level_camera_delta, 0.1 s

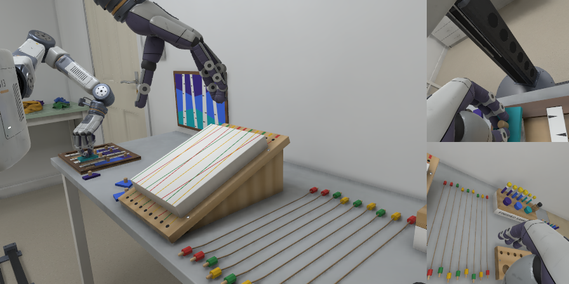R -55 66 511, 0 100 0, 97 0 24, 96, tips 15 -12 123, 21 106 124, 4 106 125, -13 107 122, -28 104 102. L -480 335 1161, -1 100 0, 45 1 89, 6, tips 15 -36 125, 24 -58 126, 7 -56 126, -10 -40 65, -21 -39 58. Base. Camera 397, -1 27 96, 100 5 0

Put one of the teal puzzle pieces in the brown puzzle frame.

R499500500500500500500 L463500553500496501496t500498500i500501500m500502500r500500500l500500500 B500500500
